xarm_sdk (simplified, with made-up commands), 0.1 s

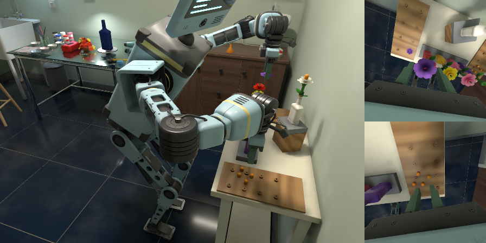R 461 -277 903, -1 -2 -100, 10 -100 2, 24. L 473 140 1060, 0 0 -100, 11 -99 0, 56. Base. Camera 429 -973 1479, -25 80 -55, 95 31 1
right.set_servo_cartesian([461.2, -276.9, 903.2, 179.1, 0.6, 5.6])
right.set_gripper_position(186)
left.set_servo_cartesian([472.7, 139.6, 1059.8, 179.9, -0.2, 6.2])
left.set_gripper_position(433)
base.move(0.0, 0.0, 0.0)

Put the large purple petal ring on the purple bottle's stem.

right.set_servo_cartesian([461.7, -288.2, 860.0, 179.2, 0.1, 0.1])
left.set_servo_cartesian([467.8, 83.1, 1057.9, 179.9, -0.2, 4.8])
left.set_gripper_position(405)
